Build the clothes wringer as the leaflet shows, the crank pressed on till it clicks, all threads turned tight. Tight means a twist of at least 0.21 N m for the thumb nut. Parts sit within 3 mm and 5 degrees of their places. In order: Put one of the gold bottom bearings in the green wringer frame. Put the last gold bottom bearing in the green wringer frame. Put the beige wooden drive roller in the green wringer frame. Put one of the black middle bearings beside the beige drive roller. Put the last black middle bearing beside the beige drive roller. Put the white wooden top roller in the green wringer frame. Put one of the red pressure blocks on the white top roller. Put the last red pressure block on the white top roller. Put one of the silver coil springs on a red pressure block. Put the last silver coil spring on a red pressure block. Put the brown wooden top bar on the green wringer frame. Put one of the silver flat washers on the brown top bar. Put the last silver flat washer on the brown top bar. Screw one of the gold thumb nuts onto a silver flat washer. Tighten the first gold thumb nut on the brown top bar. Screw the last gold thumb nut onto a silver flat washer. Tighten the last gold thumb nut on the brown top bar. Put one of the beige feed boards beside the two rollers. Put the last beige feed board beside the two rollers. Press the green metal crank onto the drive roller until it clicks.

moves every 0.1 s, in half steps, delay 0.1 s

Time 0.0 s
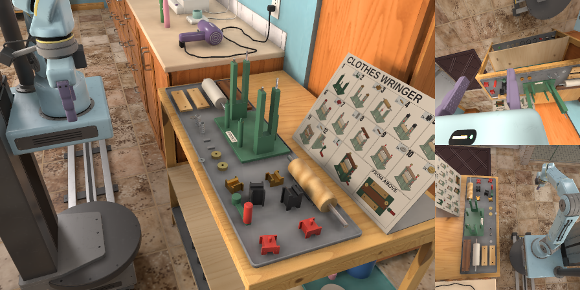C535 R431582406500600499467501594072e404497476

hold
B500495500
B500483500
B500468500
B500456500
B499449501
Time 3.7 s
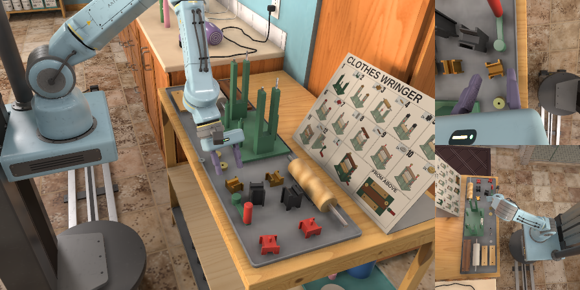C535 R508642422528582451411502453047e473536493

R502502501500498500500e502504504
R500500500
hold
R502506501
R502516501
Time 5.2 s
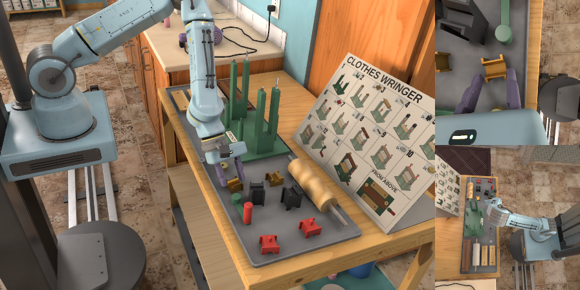C535 R510653424529582450413501450038e480548498

hold
hold
hold
R500484500
R501464506500498500500
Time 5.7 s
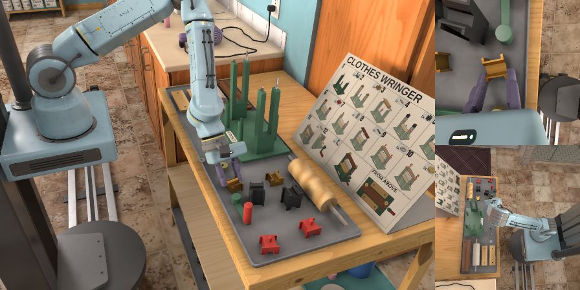C535 R510653424529582450413500450033e480548498

R503444521502488501500
R506432545503476502500
R508428566504466505500
R511430580505460506500
R512432586507456507500
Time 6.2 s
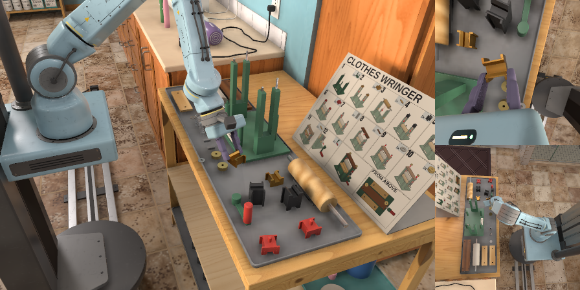C535 R512637435536584459425500434033e468531497

R512432583507456507500
R510438574505460506500
R510444567504464505500
R508448566505466503500
R508444566504466501500
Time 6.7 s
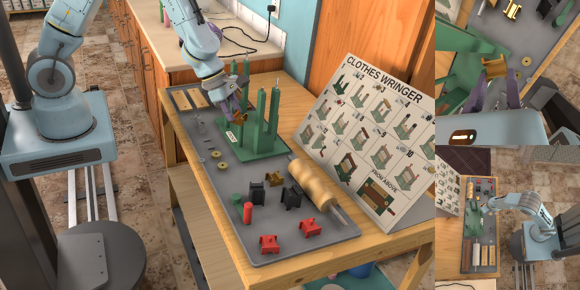C535 R514620456543588478455499411033e449510484

R510442567503464499500
R510438574501460498500
R510434582503458495500
R511428587503456492500
R513430588501454491500
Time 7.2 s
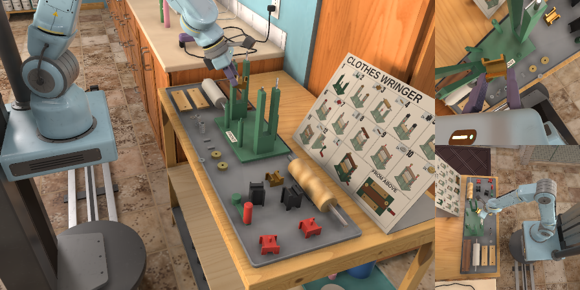C535 R517604476549587497490502401033e436502468

R513440591501454491500
R511454594501456491500
R510474584501462491500
R509490569501472491500
R507498539502484494500
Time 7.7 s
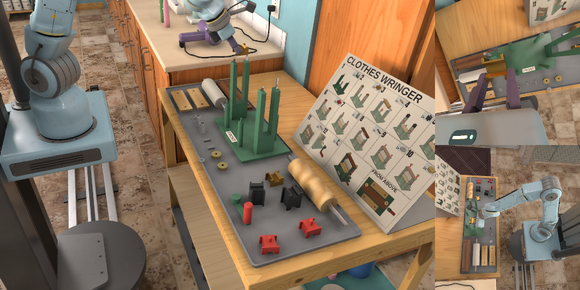C535 R519591500554583516529500404033e432500463

R502500516
hold
hold
R500506500500500500500
R501516498
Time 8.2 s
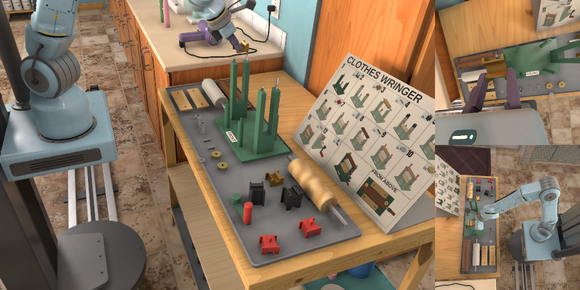C535 R520592503555582519533500406033e434501464

R503530499
R500538500
R500534500
R500528500
R500532500
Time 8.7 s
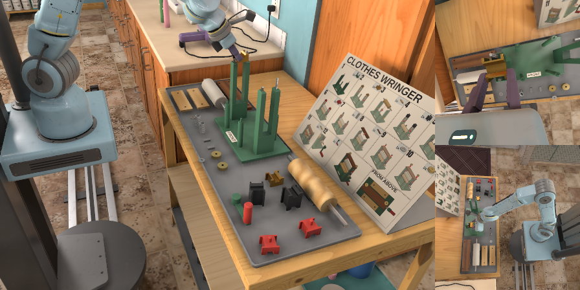C535 R520600503554582519533500406033e437502468

R500544500
R500556500
R500564500e528524570
R500566500
R498564499
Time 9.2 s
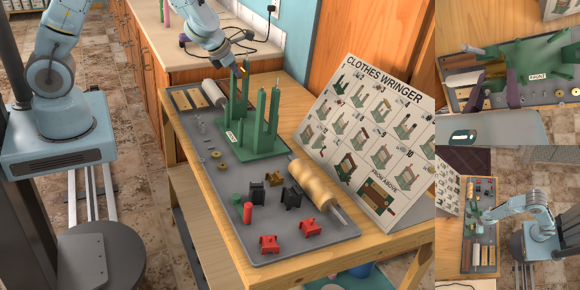C535 R520614503554582519533500406033e443507482

R500568500
R500566500
R498558499
R498548499
R500532500
